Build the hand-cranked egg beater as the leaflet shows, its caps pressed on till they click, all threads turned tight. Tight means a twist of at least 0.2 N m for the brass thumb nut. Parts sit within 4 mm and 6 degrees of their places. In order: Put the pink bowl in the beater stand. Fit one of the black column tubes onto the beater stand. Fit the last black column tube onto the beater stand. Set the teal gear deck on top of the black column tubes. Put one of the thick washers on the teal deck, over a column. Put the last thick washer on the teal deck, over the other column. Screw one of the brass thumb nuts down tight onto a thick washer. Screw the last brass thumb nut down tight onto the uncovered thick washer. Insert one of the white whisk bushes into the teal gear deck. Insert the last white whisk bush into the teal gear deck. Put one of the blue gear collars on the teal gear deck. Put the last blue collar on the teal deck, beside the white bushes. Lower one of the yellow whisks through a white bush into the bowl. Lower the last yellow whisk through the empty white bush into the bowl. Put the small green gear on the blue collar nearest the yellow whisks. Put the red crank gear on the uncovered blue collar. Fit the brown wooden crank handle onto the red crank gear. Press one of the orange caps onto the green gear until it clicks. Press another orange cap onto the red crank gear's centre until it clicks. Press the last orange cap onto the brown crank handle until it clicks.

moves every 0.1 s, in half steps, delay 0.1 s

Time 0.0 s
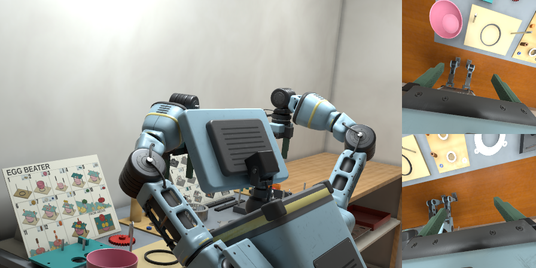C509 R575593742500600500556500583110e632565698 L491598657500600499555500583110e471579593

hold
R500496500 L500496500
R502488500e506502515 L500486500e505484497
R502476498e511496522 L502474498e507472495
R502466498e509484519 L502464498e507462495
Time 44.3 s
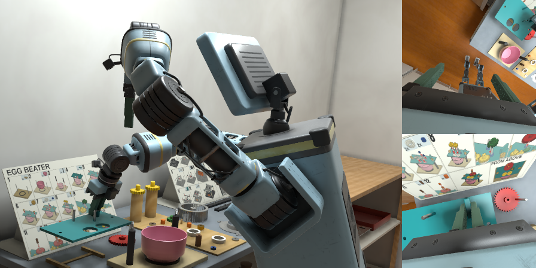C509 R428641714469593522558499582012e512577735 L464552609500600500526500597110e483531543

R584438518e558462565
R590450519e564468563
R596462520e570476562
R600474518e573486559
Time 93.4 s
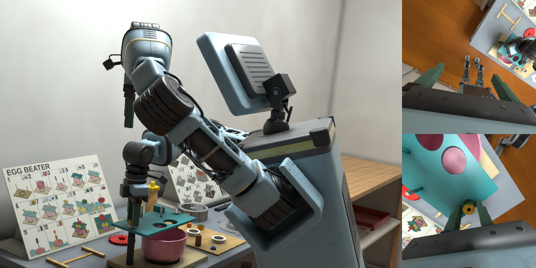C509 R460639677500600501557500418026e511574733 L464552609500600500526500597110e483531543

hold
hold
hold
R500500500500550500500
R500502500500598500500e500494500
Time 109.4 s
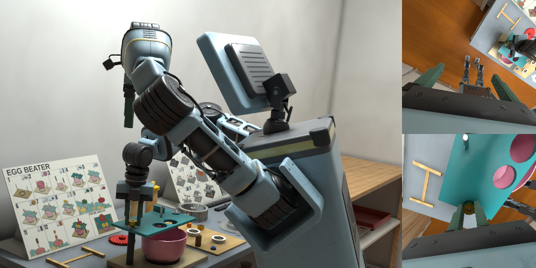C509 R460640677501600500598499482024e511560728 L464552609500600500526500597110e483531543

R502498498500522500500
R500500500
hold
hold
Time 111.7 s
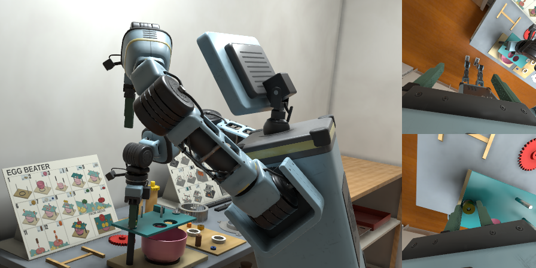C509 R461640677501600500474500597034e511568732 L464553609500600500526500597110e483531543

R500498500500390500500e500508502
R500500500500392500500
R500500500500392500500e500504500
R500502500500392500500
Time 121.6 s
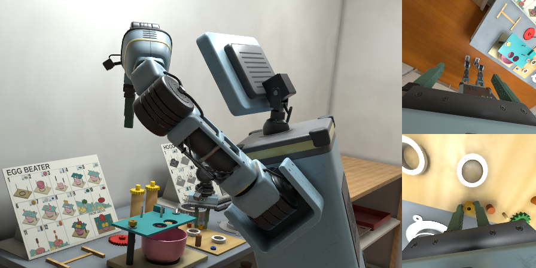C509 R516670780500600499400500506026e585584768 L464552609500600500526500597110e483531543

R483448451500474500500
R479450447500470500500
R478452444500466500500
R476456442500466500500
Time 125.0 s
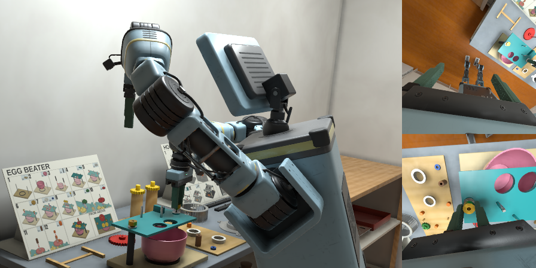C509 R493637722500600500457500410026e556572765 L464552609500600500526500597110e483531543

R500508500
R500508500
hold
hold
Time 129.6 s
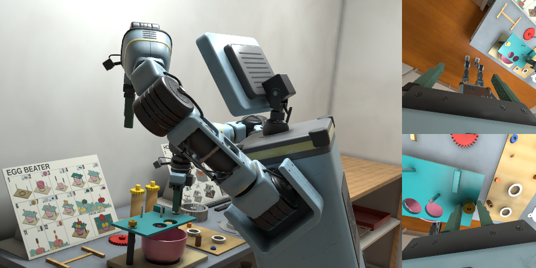C509 R493639722500600500483500599035e556572765 L464552609500600500526500597110e483531543

R500500500500384500500e502498500
R500500500500384498500
R500500500502384500500
R502502500500384500500
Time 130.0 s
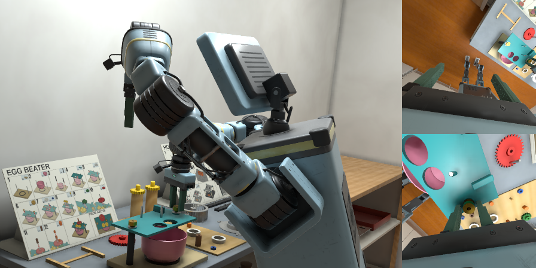C509 R493639722500600500419500559035e556572765 L464552609500600500526500597110e483531543

R500500500500384500500e500498500
R500500500502386500500
R500498500502384500500
R500500500500384500500e502498500
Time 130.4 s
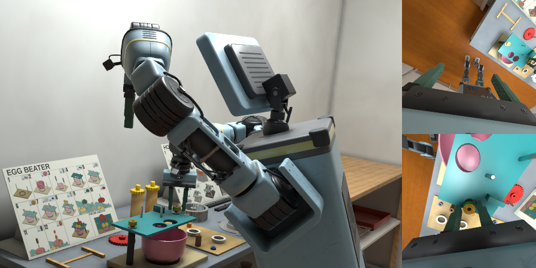C509 R493639722500600500407500464035e556573765 L464552609500600500526500597110e483531543

R500502500500384500500
R500500500502384500500
R500500500502384500500
R500500500500384500500e500500500
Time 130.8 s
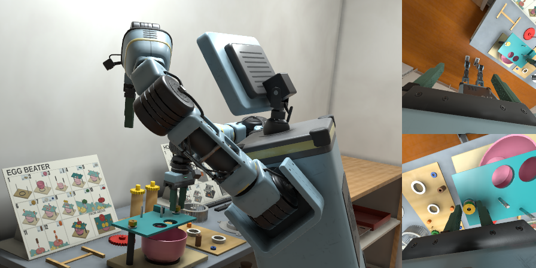C509 R493639722500600500458500409035e556573765 L464552609500600500526500597110e483531543

R500500500500384500500
R500500500500392500465
R500500500500434500500
R498500500500478500500
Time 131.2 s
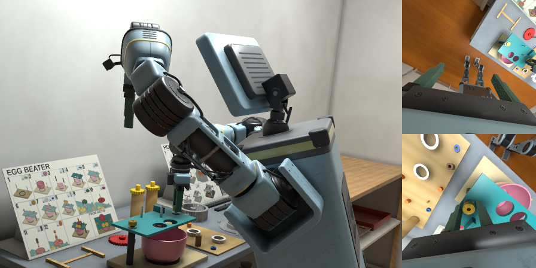C509 R493639723500600500537500407026e556574765 L464552609500600500526500597110e483531543

hold
hold
hold
R500500498500550500500e498490498
R500500498500600500500
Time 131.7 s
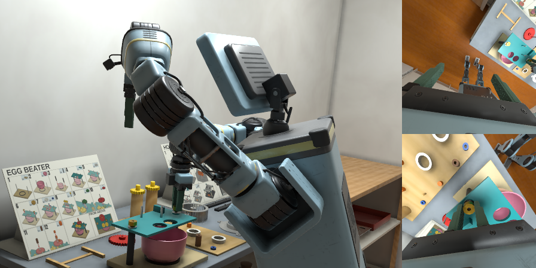C509 R493639723500600500537500407024e556573765 L464552609500600500526500597110e483531543

R498500498500614500500
R498500500500616500500e498498500
R498500500498618500500
R500500500500616500500
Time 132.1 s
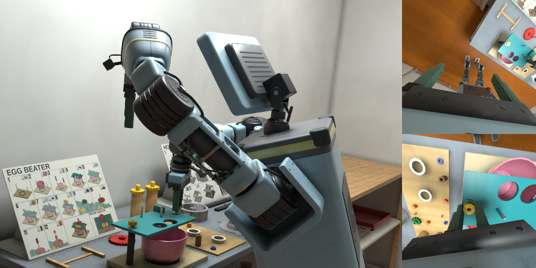C509 R493639722500600500452500412024e555573765 L464552609500600500526500597110e483531543

R500500500500616502500e502496500
R500500500498616502500
R500500500500616500500
R500500500500616500500e500496500
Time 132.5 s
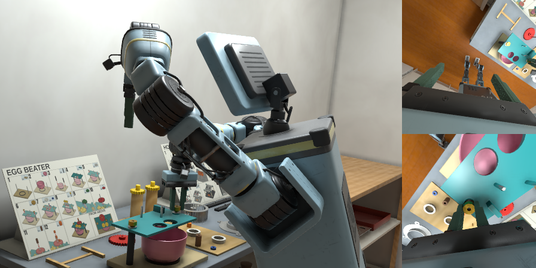C509 R493639722500600500402500481024e555573765 L464552609500600500526500597110e483531543

R500500500498616502500
R500500500500616502500
R502500500500616500500e500496500
R502500500500616500500
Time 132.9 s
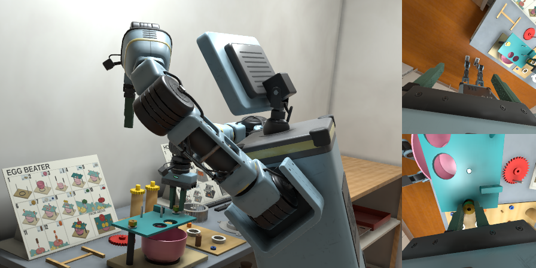C509 R493639722500600500423500564024e555572764 L464552609500600500526500597110e483531543

R502500500500616500500
R502500500500616502500e504494501
R502500500500616502500
R502500500500616500500
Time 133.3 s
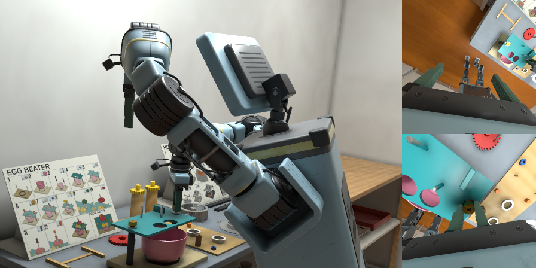C509 R493639723500600500501500600024e555571764 L464552609500600500526500597110e483531543

R502500498498616500500e500498500
R502500498498616500500
R502500498498616500500
R502500498498616502500e504498501
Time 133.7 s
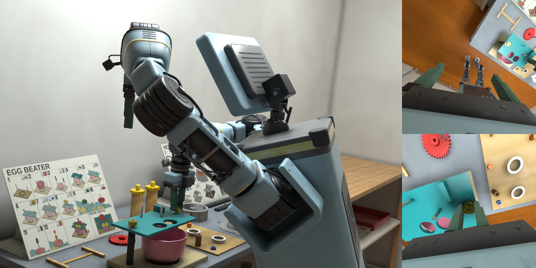C509 R493639723501600500578499562024e555571764 L464552609500600500526500597110e483531543

R502500498500616502500
R500500498500616502500e502494500
R500500498498616502500
R500500498498608502510
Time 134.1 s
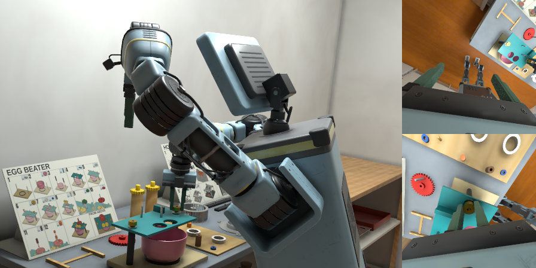C509 R493639723501600500598500479024e555570764 L464552609500600500526500597110e483531543

R500500498500568502500
R500500498500524500500
hold
hold
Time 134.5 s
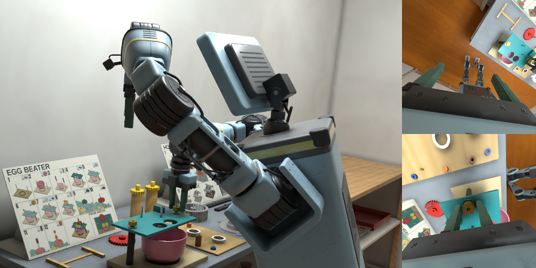C509 R493639722501600500581500441034e555571764 L464552609500600500526500597110e483531543

hold
R500500500500450500500e502492500
R500500500500400500500
R500500500500386500500
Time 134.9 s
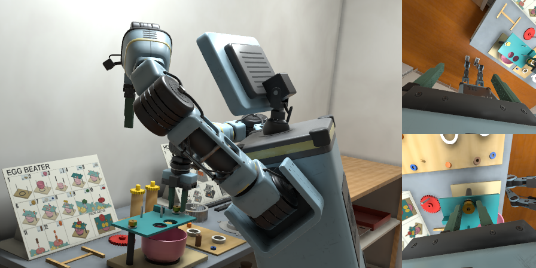C509 R493639722500600500597500475034e555570764 L464552609500600500526500597110e483531543

R500500502500384500500
R500500502500384500500e502496500
R500500500500384500500
R500500498500384500500
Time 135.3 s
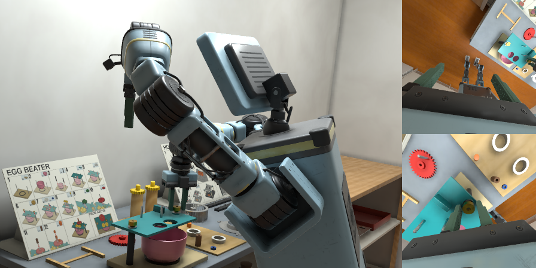C509 R493639722500600500581500559034e556571764 L464552609500600500526500597110e483531543

R500500500502384500500
R500500500502384500500e500496500
R500500500500384498500
R500500500500384498500
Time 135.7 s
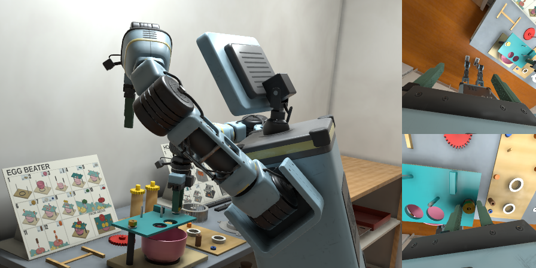C509 R493639722501600500494500600034e555571764 L464552609500600500526500597110e483531543

R500500500500384500500
R500500500500384500500e500500500
R500500500502384500500
R500500500502384500500
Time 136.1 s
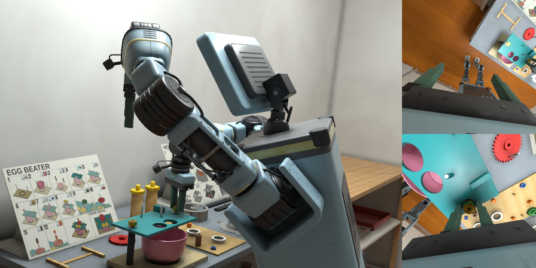C509 R493639722500600500419500559034e555572765 L464552609500600500526500597110e483531543

R500500500500384500500e500500500
R500500502500384500500
R500500500500384500500
R500500500500384500500e500498500
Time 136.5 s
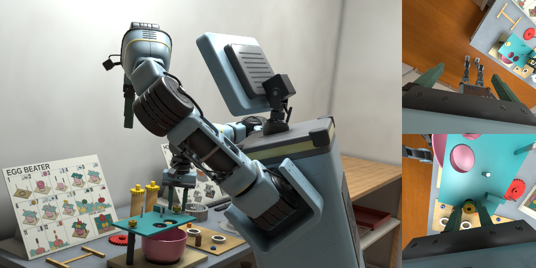C509 R493639722500600500401500485034e556573765 L464552609500600500526500597110e483531543

R500500500502384500500
R500500500502384500500
R500500500500384500500e502498500
R500500500500384500500
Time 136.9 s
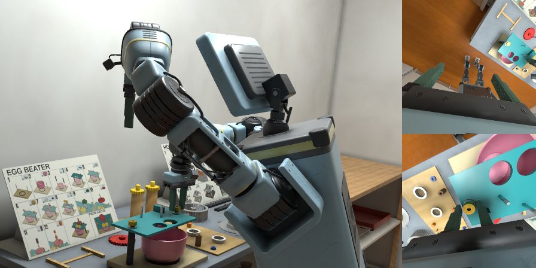C509 R493639722500600500449500414034e556573765 L464552609500600500526500597110e483531543

R500500500500384500500 L500500500
R500502500500384500500
R500500500500392500466e500498500
R500498500502432500500
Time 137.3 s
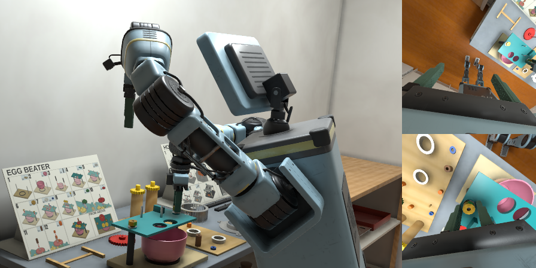C509 R493640722500600500532500405029e556573765 L464552609500600500526500597110e483531543

hold
hold
R500498498500500500500
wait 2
R500498498500550500500
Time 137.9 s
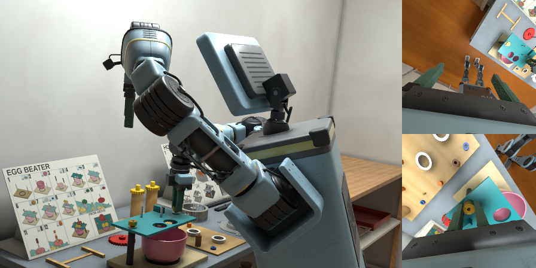C509 R493639723500600500542500409024e555573765 L464552609500600500526500597110e483531543

R500500500500598500500
R500500500500616502500e502496500
R500500500500618502500
R500500500498616500500
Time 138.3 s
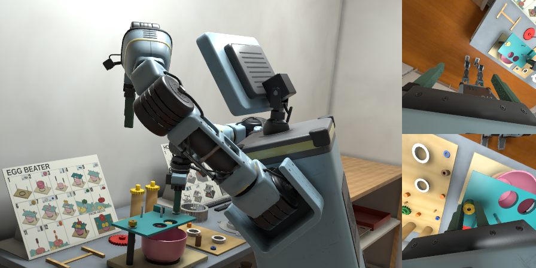C509 R493639722500600500473500404024e556573765 L464552609500600500526500597110e483531543

R500500500498616500500e502494500
R500500500500616500500
R500500500500616500500
R500500500500616502500
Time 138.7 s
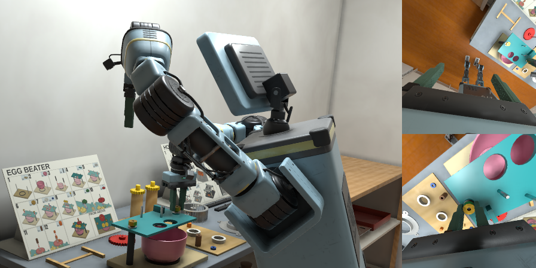C509 R493640722501600500409501460024e555572765 L464552609500600500526500597110e483531543

R500500500500616502500e502496500
R500500500500616502500
R500500500500616502500
R500500500500616502500e502496500
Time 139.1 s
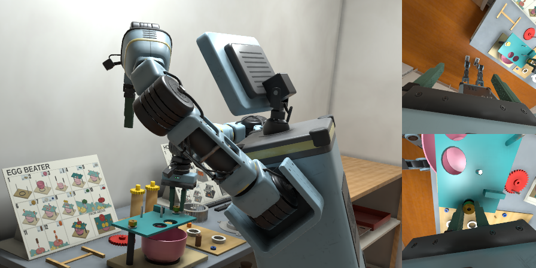C509 R493640722501600500416500555024e555572765 L464552609500600500526500597110e483531543

R500500500500616502500
R500500500500616502500
R502500500500616502500e502498500
R502500500500616502500
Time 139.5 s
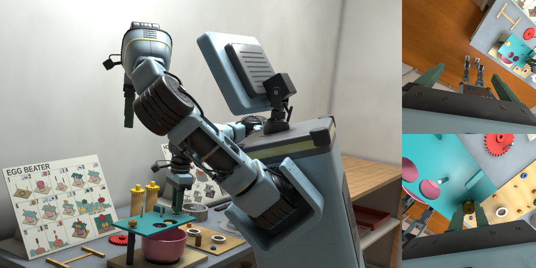C509 R493640722501600500479500598024e555572764 L464552609500600500526500597110e483531543

R502500500500616502500
R502500498500616500500e500496500
R502500498498616500500
R500500498498616500500e502494500
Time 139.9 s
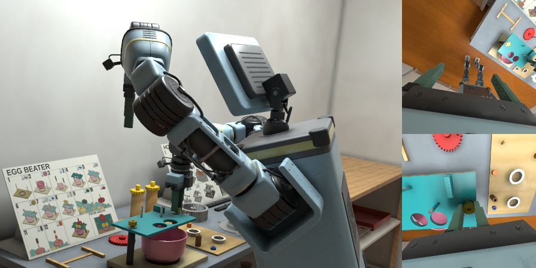C509 R493640723500600500562499578024e555571764 L464552609500600500526500597110e483531543

R500500498498616502500
R500500498500616502500
R500500498498616502500e502498500
R500500498498616502500
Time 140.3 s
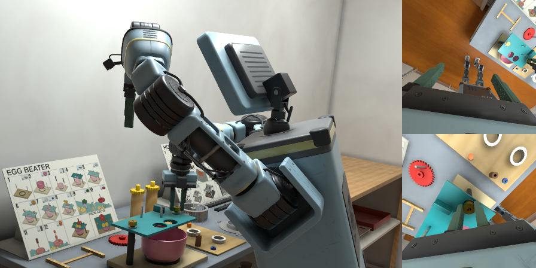C509 R493640723500600500600500501024e555571764 L464552609500600500526500597110e483531543

R500498498500608502510
R500498498500568500500
hold
R500500500500504502500
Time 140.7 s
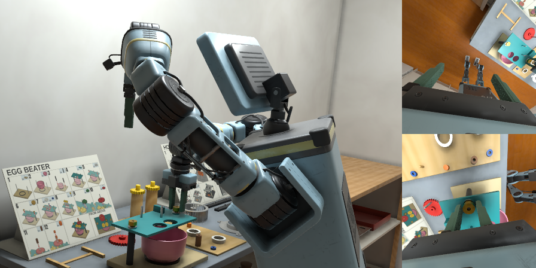C509 R493639722501600500581499442034e555571764 L464552609500600500526500597110e483531543

hold
hold
hold
hold
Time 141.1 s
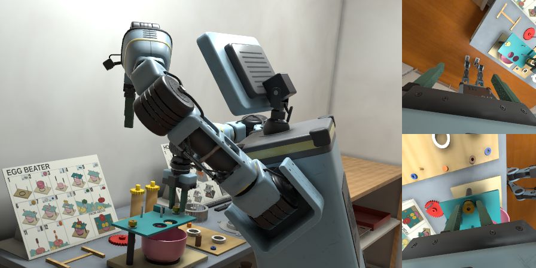C509 R493640722500600500581500441034e555571764 L464552609500600500526500597110e483531543

R500500500500450500500e498492498
R500500500500400500500
R500500500500386498500
R500502500500384498500
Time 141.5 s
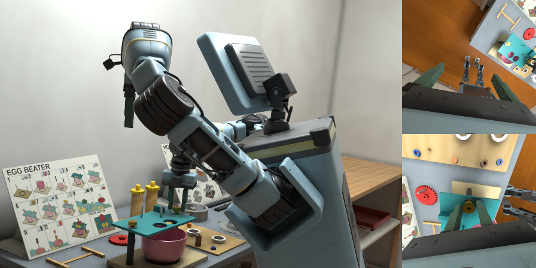C509 R493640722501600500600499508034e555571764 L464552609500600500526500597110e483531543

R500500500500384500500e500498500
R500500500500384500500
R500498500502384500500
R500500500502384500500e500500500
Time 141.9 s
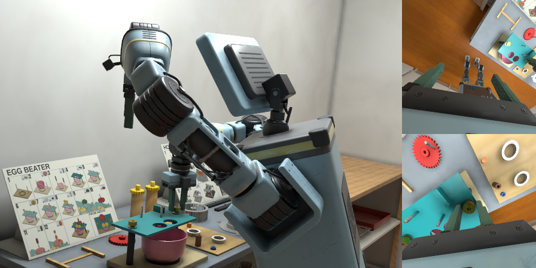C509 R493640722500600500557500582034e555572765 L464552609500600500526500597110e483531543

R500500500500384500500
R500500500500384500500
R500500500500384498500e498502500
R500500500502384498500
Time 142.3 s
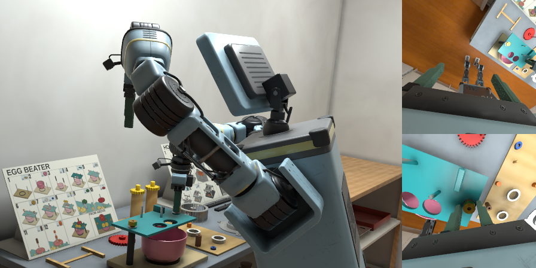C509 R493639722500600500472500596034e555572765 L464552609500600500526500597110e483531543

R500500500502384500500e500498500
R502502500500384500500
R500500500500384500500
R500500502500384500500e502498500
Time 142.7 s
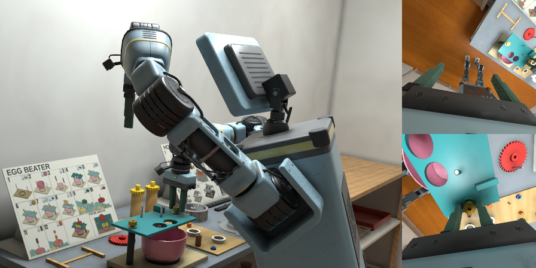C509 R493640722500600500408500539034e556573765 L464552609500600500526500597110e483531543

R500500502500384500500
R498498500502384500500
R500500500502384500500e500498500
R500500500500384500500
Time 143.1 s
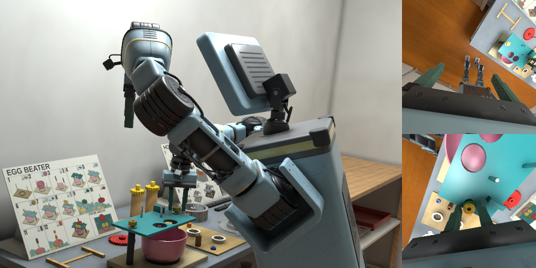C509 R493640723500600500407500464034e556572765 L464552609500600500526500597110e483531543

R500500500500384500500
R500500500502384500500
R500500500502384500500e500498500
R500500500500384500500
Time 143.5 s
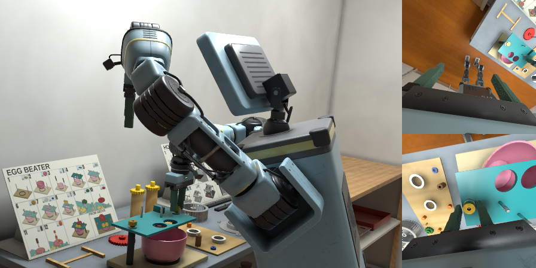C509 R493640723500600500469500405034e556573765 L464552609500600500526500597110e483531543

R500500500500384500500
R502502500500392498466e498500500
R500500500500432500500
hold
